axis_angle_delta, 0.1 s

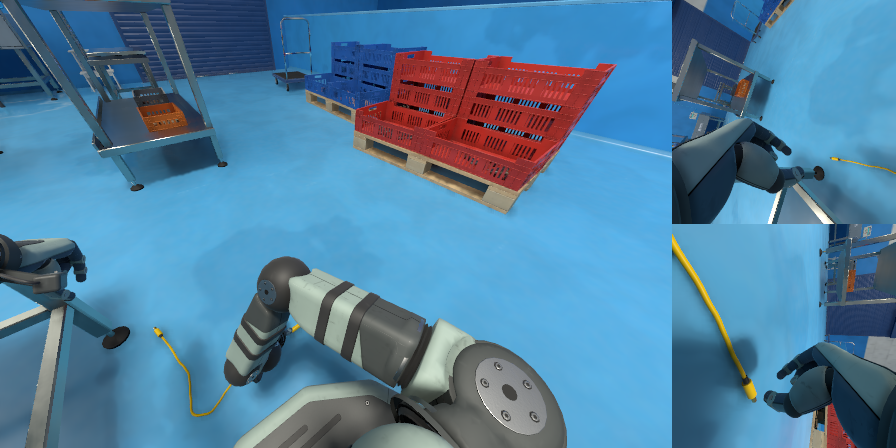R 473 -105 60, 6 -55 -83, 100 6 3, 11, tips 12 23 104, 12 56 105, 6 37 62, -9 33 56. L 519 173 474, 7 19 -98, -94 33 0, 11, tips 13 -23 104, 13 -56 105, 6 -36 63, -8 -34 56. Base. Head -35 41. Camera 121 -48 779, 61 -43 -66, -57 -82 0

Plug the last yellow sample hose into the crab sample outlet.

right position: 0.0 0.1 -0.7; rotation: 0.51 0.59 -0.62 0.2; gripper: 1.1; thumb: 0.0 -0.1 0.0; index: 0.0 0.0 0.0; middle: 0.0 0.0 0.0; ring: 0.0 0.1 0.0
left position: 0.0 0.0 0.1; gripper: 1.1; thumb: -0.1 0.0 0.0; index: 0.0 0.0 0.0; middle: 0.0 0.0 0.0; ring: 0.0 0.0 -0.1
base: 0.0 0.0 0.0
